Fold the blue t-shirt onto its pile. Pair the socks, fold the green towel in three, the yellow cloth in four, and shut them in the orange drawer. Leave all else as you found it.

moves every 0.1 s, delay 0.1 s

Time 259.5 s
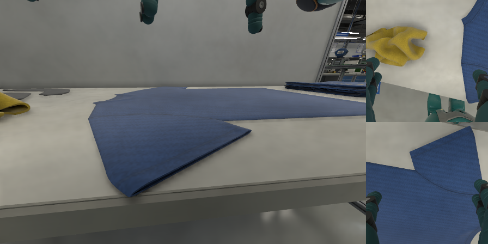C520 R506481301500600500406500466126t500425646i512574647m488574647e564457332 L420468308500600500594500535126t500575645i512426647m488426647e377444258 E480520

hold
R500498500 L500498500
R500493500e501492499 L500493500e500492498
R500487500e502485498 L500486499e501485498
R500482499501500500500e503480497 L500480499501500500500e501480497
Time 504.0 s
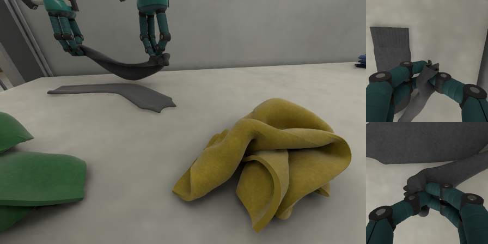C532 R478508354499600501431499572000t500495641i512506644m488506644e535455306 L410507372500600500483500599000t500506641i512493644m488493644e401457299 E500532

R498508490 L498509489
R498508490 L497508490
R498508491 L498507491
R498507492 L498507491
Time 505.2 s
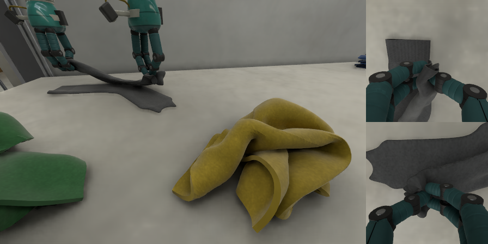C532 R476518342500600501431499572000t500495641i512506644m488506644e542462308 L407516359500600500483500599000t500506641i512493644m488493644e386461289 E500532

R497507491e502503500 L498508491
R498509491 L498508491
R498508491 L497508490
R498509491 L497508490
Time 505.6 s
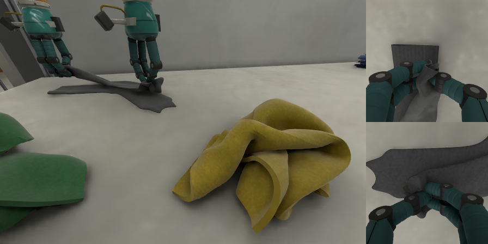C532 R475521338500600501431499572000t500495641i512506644m488506644e543463308 L406520355500600500483500599000t500506641i512493644m488493644e382462286 E500532

R497509490 L497508490
R497509490 L498509490
R497508491 L498508491
R499505495 L498505494
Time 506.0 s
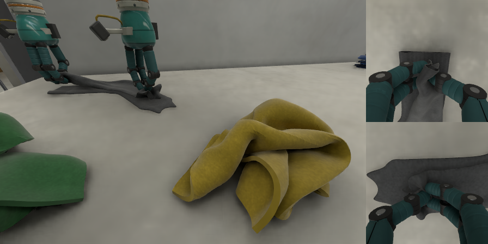C532 R473525333500600501431499572000t500495641i512506644m488506644e543466308 L405524350500600500483500599000t500506641i512493644m488493644e378463281 E500532

hold
R500500500
hold
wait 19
R498500498 L499501500
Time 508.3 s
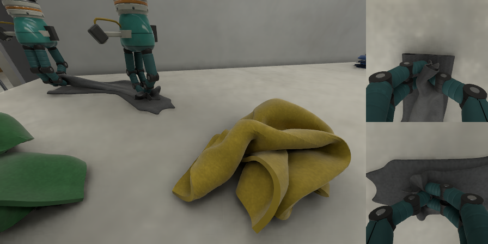C532 R473526333500600501431499572000t500495641i512506644m488506644e543467308 L405524350500600500483500599000t500506641i512493644m488493644e378463281 E500532

R497500495 L498502500
R497500495499500500500 L498502500
R497500496t500520488i500483492m500484492 L499502500501500500500t500480488i500516492m500517492
R499500496t500515492i500487494m500488494 L499501500t500483491i500513494m500515494
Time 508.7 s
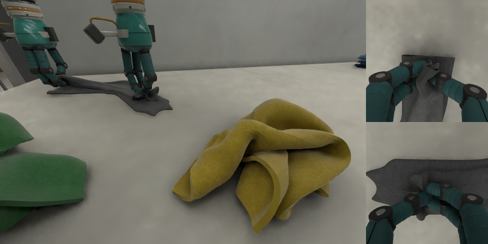C532 R472526331500600500431500572000t500495641i512506644m488506644e543467308 L404525350500600500483500599000t500506641i512493644m488493644e378463281 E500532

R500500496t500513493i500489495m500490495 Lt500484492i500512495m500514494
R501500497t500508496i500493497m500493497 Lt500489495i500508497m500509496
R501500498t500498501i500502500m500502500 Lt500501500i500498500m500499500
R502500498t500491503i500507502m500507502 Lt500510503i500492502m500492502
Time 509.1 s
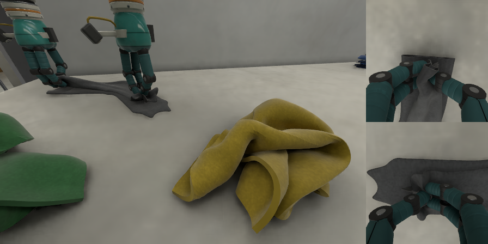C532 R472526329500600500431500572000t500495642i512507644m488507644e543467308 L404525350500600500483500599000t500507642i512492644m488492645e377463280 E500532

R502500498t500488503i500510502m500509502 Lt500511503i500491502m500491502
R502500498t500489503i500509502m500509502 Lt500513503i500490502m500489502
R502500498i500506501 Lt500506501i500494501m500494501
R502500498t500496500i500504500m500504500 Lt500505500i500494500m500494500
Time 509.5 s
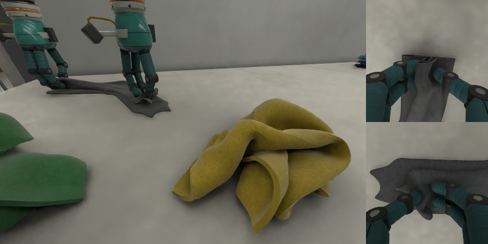C532 R473526328500600500431500572016t500483646i512516647m488516646e545467308 L404525350500600500483500599021t500520646i512482647m488482647e377463280 E500532

R502500498t500496500i500504500m500504500 Lt500503500i500496500
R502500498 Lt500505500i500495500m500495500
R502500498t500496500i500504500m500504500 Lm500496500
R502500498 Lt500505500i500495500m500495500
